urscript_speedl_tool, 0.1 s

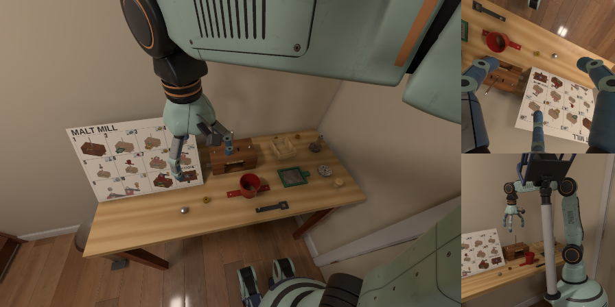R -76 305 253, 0 100 -1, -100 0 -8, 122, tips 0 -69 147, 60 34 147, -60 34 147. Base. Camera 1458, 0 77 63, 100 0 0

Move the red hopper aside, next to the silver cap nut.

speedl(in_tool([-0.079, -0.159, 0.202, -0.02, 0.02, 0.41]), a=5)
rq_move(65)
set_thumb([0.000, 0.013, 0.007])
set_index([-0.032, -0.013, 0.007])
set_middle([0.033, -0.013, 0.007])
set_base([0.000, 0.000, 0.00])
